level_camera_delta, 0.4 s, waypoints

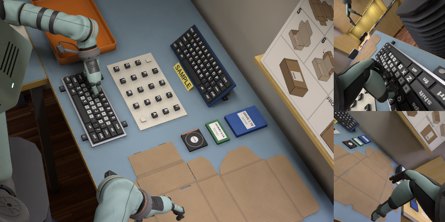R 61 1190 571, 0 100 0, 97 0 26, 81, tips 13 -10 103, 18 89 104, 3 90 105. L -134 1378 1090, 1 100 0, -43 0 90, 5, tips 14 -26 90, 15 -51 92, 5 -36 57. Base. Camera 1393, 6 80 60, 100 -7 0

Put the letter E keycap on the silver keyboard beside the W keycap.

R500500500 L500501501500500500498t500498500i500501500m500500500 B500500500
